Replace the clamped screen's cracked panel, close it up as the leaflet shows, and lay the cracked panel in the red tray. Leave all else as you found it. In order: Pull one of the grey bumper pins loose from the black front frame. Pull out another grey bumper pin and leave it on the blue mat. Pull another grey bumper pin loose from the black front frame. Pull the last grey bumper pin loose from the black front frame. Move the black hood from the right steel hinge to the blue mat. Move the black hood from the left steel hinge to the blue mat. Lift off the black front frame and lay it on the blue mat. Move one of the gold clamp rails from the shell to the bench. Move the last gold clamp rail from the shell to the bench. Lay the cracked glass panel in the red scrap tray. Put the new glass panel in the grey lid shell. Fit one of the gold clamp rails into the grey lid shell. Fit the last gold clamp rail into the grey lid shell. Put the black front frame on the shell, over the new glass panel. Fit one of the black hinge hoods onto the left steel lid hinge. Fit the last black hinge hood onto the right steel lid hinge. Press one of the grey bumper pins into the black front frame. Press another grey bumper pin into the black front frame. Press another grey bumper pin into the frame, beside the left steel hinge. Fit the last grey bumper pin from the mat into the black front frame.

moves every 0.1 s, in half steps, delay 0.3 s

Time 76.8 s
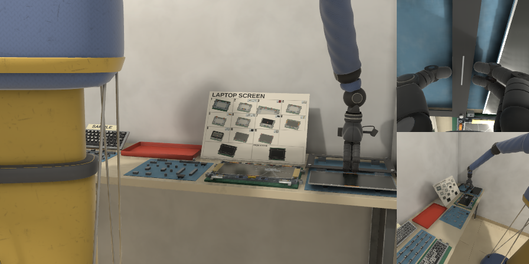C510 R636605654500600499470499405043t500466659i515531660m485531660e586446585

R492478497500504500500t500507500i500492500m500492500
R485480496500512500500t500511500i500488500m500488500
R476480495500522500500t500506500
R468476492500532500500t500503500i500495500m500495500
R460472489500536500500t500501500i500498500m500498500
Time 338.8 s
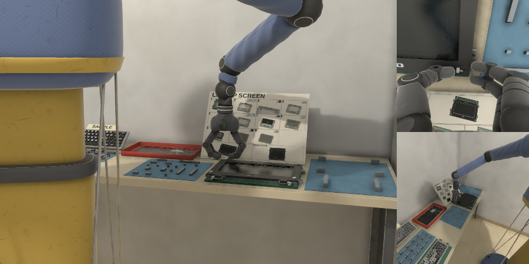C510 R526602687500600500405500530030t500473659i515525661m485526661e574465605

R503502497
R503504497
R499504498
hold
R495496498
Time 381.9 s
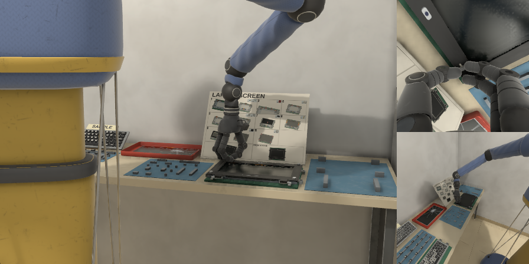C510 R532603686500600500420500440002t500486658i515512660m485509659e575462604

R499480498
R498480496
R498486496
hold
hold
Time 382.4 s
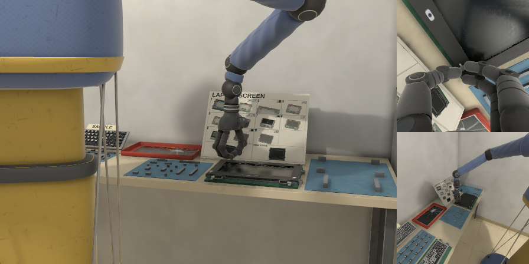C510 R532601687500600500420500440002t500486658i515511660m485509659e576460603

R497496499500494500500
R497496497500490500500
R497496497500482500500
R494496496500476500500
R494494496502468499500
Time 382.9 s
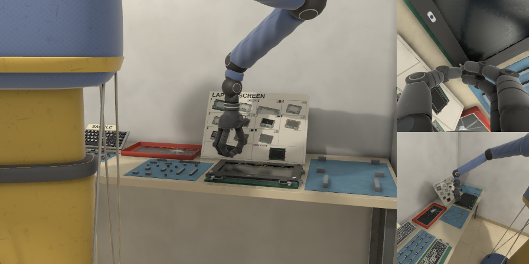C510 R532599686500600500421500439002t500486658i515511660m485509659e576460603

R493494494502464499500
R493494494500462500500
R492496492500462500500
R492496492499460498500e499492507
R494496492499460498500
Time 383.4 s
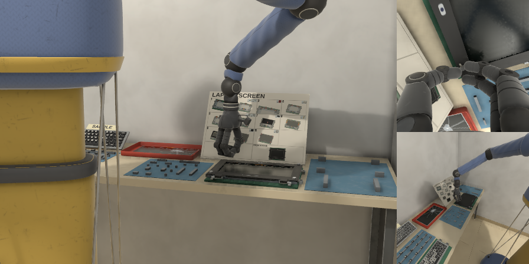C510 R531599686500600500437500422002t500486658i515511660m485509659e576459603

R493494494500462500500
R495496493500462500500
R495496493500462500500
R493496494500460500500
R493494494500462500500
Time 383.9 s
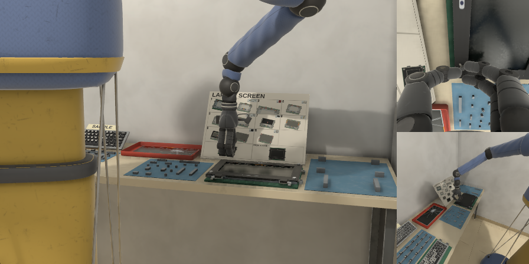C510 R530599685500600500469500405002t500486658i515511660m485509659e576458603

R496494495500462500500
R496496495498462501500
R496496495496460502500
R497496497496460502500
R497496497496462502500
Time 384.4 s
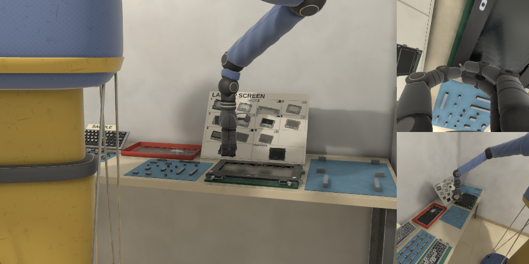C510 R529598684500600500500500400002t500486658i515511660m485509659e576457604

R497496497496462502500
R498496496496462502500
R498496496496462502500
R498496496496462502500e493496514
R498494496496462502500
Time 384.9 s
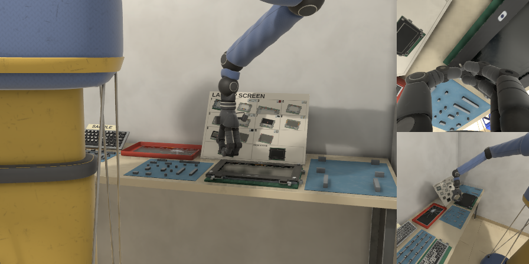C510 R528598683499600496538497408002t500486658i515511660m485509659e575457605

R497494497496462502500
R497498497496462502500
R497496499496462502500
R497496499494464501500
R497496499491466500500
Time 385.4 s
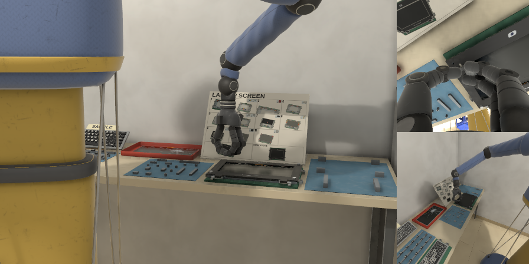C510 R528598683499600492568495426002t500486658i515511660m485509659e574456608

R496496500488468498500
R497496499485468496500
R496498502482468495500
R495498502482466493500e456508563
R494498501482466493500t500501500i500496498e450492574
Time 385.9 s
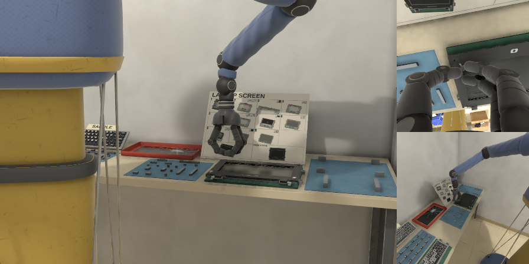C510 R528598683501599487586492450002t500486658i515511660m485509659e571457613

R495496502482466493500e444480581
R495496502482466493500e441474580
R495498502481468491500e433476582
R496500502477470488500e420482587
R495500504477472486500e411490587
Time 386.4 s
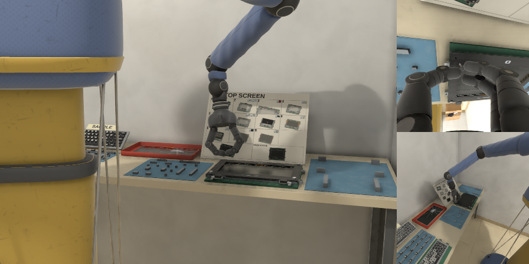C510 R528598683511596474596483479002t500486659i515511660m485509659e560455629

R495502502478476485500e406494585
R495502502482482484500e408496575
R496502502485488487500
R497500499490492491500e448508536
hold
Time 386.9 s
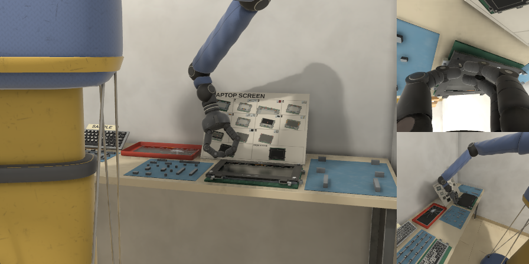C510 R528599684529587460596473512002t500486659i515511660m485509659e542450649

hold
hold
hold
hold
R497500499
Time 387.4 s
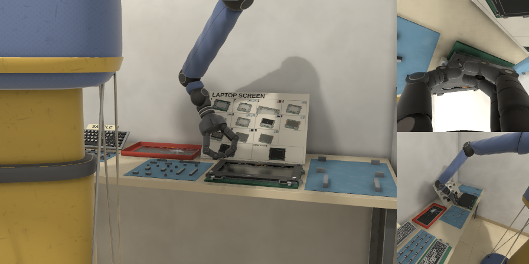C510 R528599684537582456593469520002t500486659i515511660m485509659e532449657

R497504499
R499506498
R499504498
R499500498
hold
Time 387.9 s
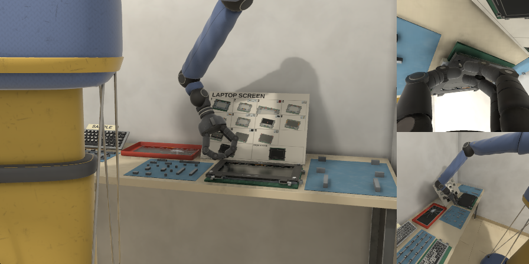C510 R527600684537582456593469520002t500486659i515511660m485509659e531450657

hold
R499498498
R499500498
hold
R498500496
Rt500502499i500498499
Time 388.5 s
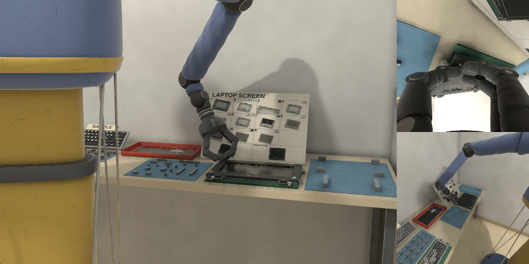C510 R528601685537582456593469520002t500486659i515511660m485509659e531451658

hold
hold
Rt500501500i500499500
Rt500499500i500499500
Rt500498500i500501500m500502500
Rt500497500i500503500m500503500
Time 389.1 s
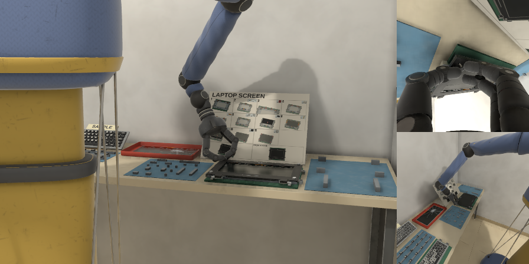C510 R528602684537582456593469520002t500486659i515511660m485509659e531451658

Rt500496500i500505500m500505500
R499498498t500494500i500506500m500507500
Rt500494501m500506501
Rt500494502
Rt500495502i500501501
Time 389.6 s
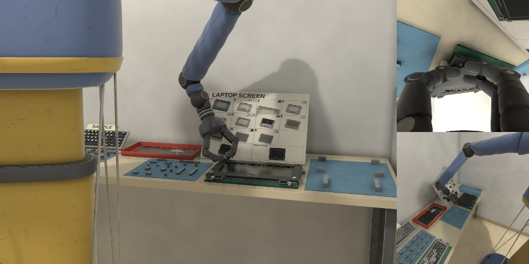C510 R528602684537582456593469520006t500484658i515514660m485512659e531451657

hold
Rm500501500
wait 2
R498494496t500496503
R498490496503500501500
R500492496510500509500
R502494495520500515500t500499501
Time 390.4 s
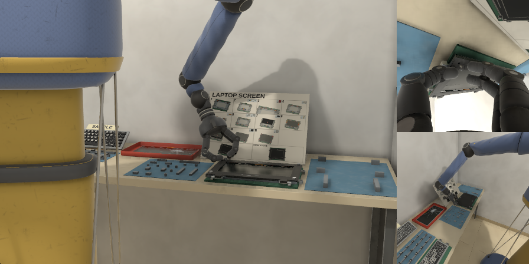C510 R528601685537582456593469520016t500480657i515518660m485518660e531451657

R503496492527502521500t500501500
R500498491527502523500t500504499
R501500493527502523500
R500500496527502523500e585504410
R500498496527502523500t500501499
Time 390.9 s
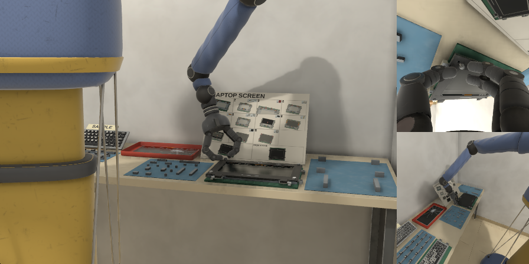C510 R528601684527591468596477516019t500477660i515518660m485518660e543446649

R504498494527500523500
R502498495527500523500
R502498495526502524500
R500498496518502516500
hold
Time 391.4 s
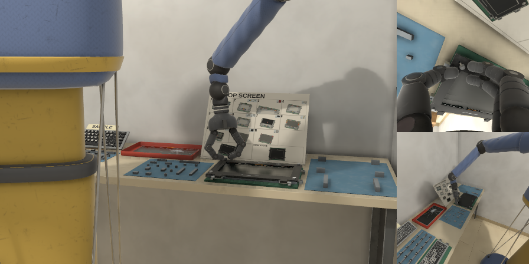C510 R528602684509599490599492512015t500480659i515518660m485518660e564444627

hold
hold
R497498499500506500500
R496498500500510500500
R496498500500508500500
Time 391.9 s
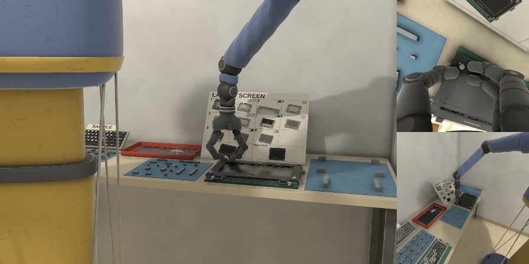C510 R528602684500600500599500511015t500480659i515518660m485518660e572444615

hold
R499500498
R499502498
R498502496
R497502499
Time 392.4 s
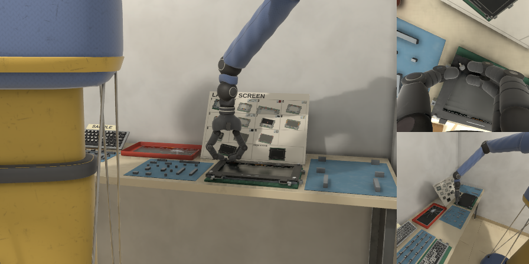C510 R528603684500600500600500505015t500480659i515518660m485518660e572444615

hold
hold
hold
R498496496
R498492496
hold
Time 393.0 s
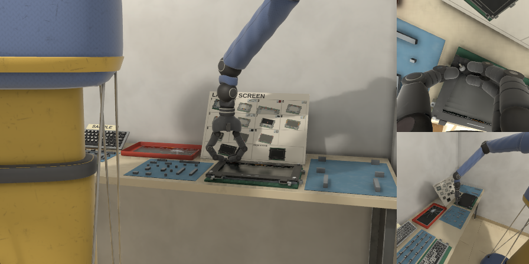C510 R528604684500600500600500506015t500481658i515518660m485518660e572445616

hold
Rt500504500i500495500m500496500
Rm500495500
Rt500504500i500495499
Rt500504500i500495499m500495500
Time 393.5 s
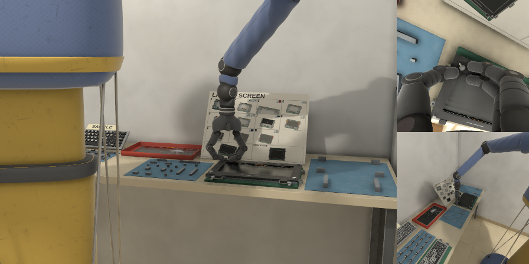C510 R528603684500600500600500506015t500481658i515518660m485518660e572445615

Ri500495500m500495500
Rt500503500i500495500m500495500
Rt500499500i500499500m500499500
Rt500501499i500499499
hold
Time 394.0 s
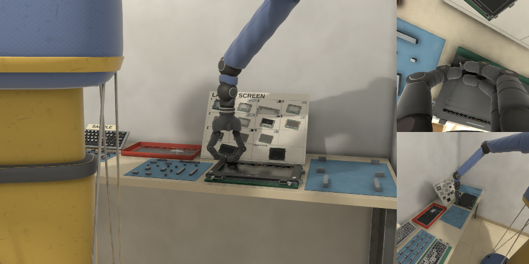C510 R528603684500600500600500506002t500486659i515511660m485510660e572445615

Rt500503499i500498499m500499500
hold
hold
R497494499
hold
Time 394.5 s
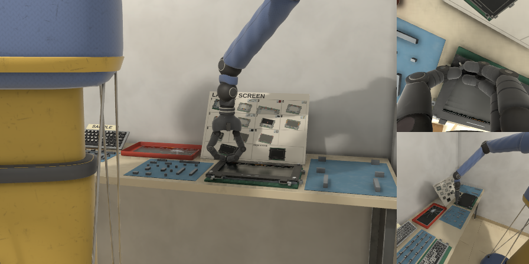C510 R528603684500600500600500506002t500486659i515511660m485509660e572445615

R499492498
R498490496
R498490496
hold
R499494498
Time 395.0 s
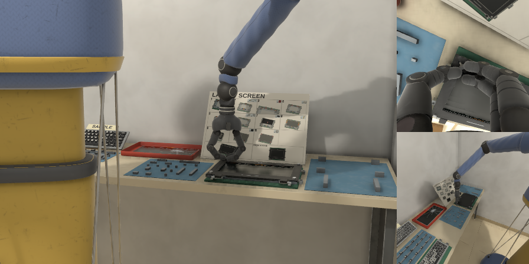C510 R528602684500600500600500506001t500486659i515511660m485509660e572444615

hold
R497496499
hold
R499494498
R499490498
R499490498
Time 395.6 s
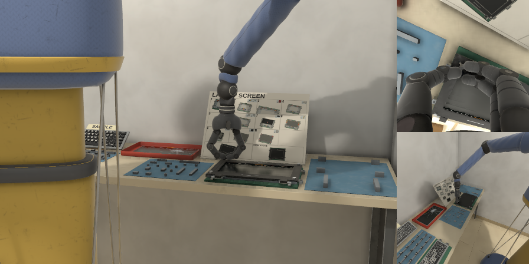C510 R528602684500600500600500506001t500486659i515511660m485509660e572444615

R497490497
hold
hold
hold
R497496499488500492500
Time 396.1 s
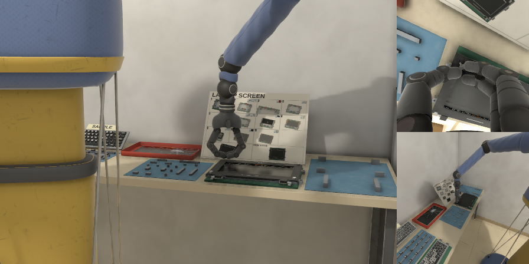C510 R528600684500600500600500506001t500486659i515511660m485509660e573443614

R498496501476500484500
R493496505469500479500
R495498502466500478500
R494496501466500478500
R496496500466500478500
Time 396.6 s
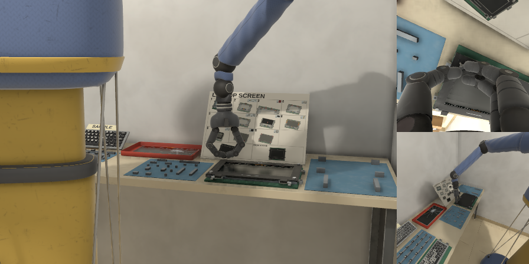C510 R528600684506599489600494506001t500486659i515511660m485509660e568444621

R496496500466500478500e394526601
R496498500466500478500e381524602
R495498502467498475500e366526602
R493496505470498476500e364528592
R493496503480500485500e404524559
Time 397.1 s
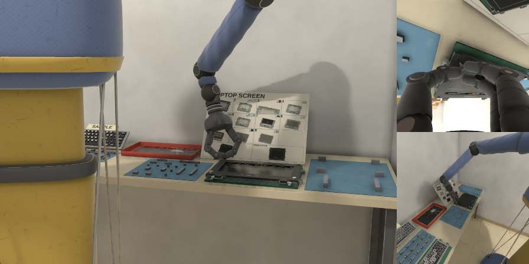C510 R528600684523589462597479510001t500486659i515511660m485509660e548448644

hold
hold
R500496496499498498500
hold
hold
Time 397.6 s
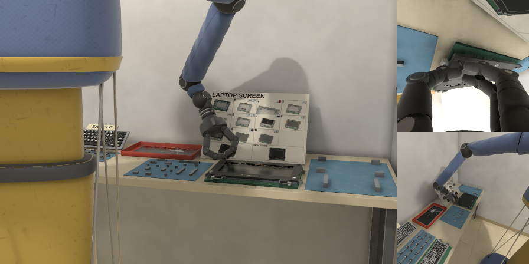C510 R527600684533578447594469514001t500486659i515511660m485509660e525452661

R495498498505500491500
R494500496509500485500
R496502495508500488500
R498502496
hold
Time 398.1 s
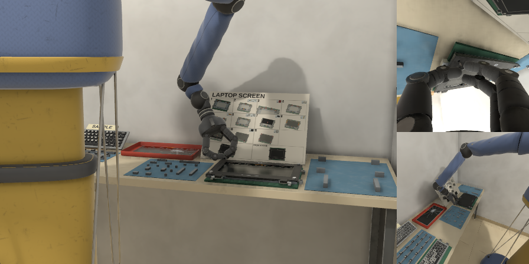C510 R527600684537577449593465514001t500486659i515511660m485509660e524452662

hold
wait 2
R497498497
hold
R498500496
hold
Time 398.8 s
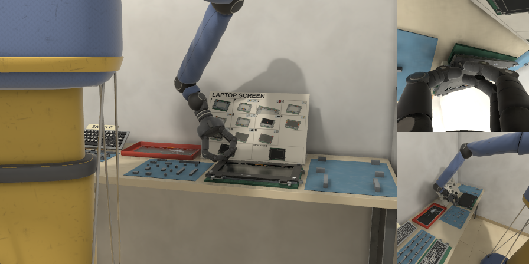C510 R527601684540577450591462514001t500486659i515511660m485509660e523452662

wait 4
Rt500501499i500498499
Ri500499500
Rt500499500i500501500m500501500
Rt500498500i500502500m500503500
Rt500496500i500504500m500504500
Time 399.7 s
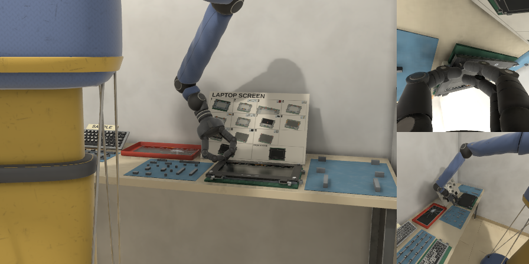C510 R527601684540577451591462513001t500486659i515511660m485509660e523452662

Rt500495500i500505500m500505500
R498498496t500492501i500505500m500507500
hold
Rt500493502
Rt500494502
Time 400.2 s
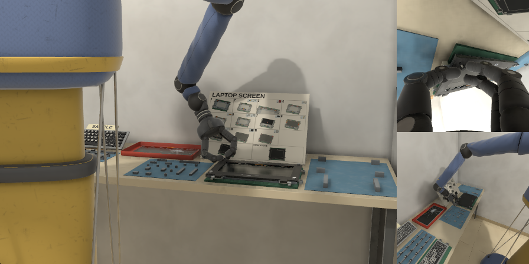C510 R527601684540577450591462513008t500484658i515516660m485513660e523452662

hold
Rt500495503
hold
Rt500495504
hold
Rt500495504
R497490497
R498482496502502499500t500489504i500505500m500505500
R498482496504506498500t500486502i500508499m500508500
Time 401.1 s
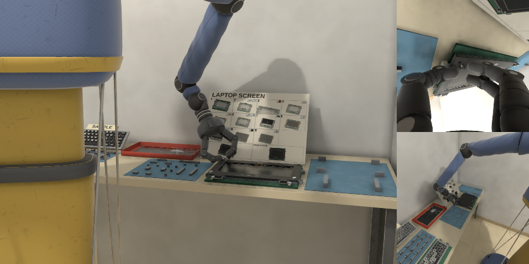C510 R527601684540577450591462513016t500480657i515518660m485518660e523452662

R500486496508514499500t500495499
R498492496512520497500t500502498i500504500
R500492496516526497500t500505498
R500494496516530497500
R502492495518532496500
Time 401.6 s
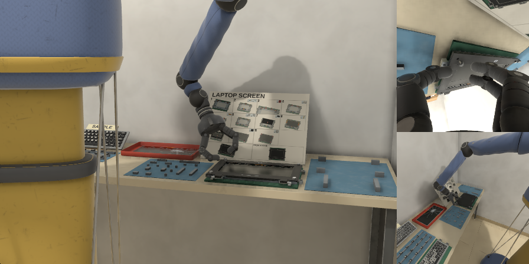C510 R527599684537579451592461506035t500468660i515525660m485525660e526450660

R498494495519532498500t500501500
R499494494519532498500
R499494494518532496500
R500494496518532496500
R500494496518528496500
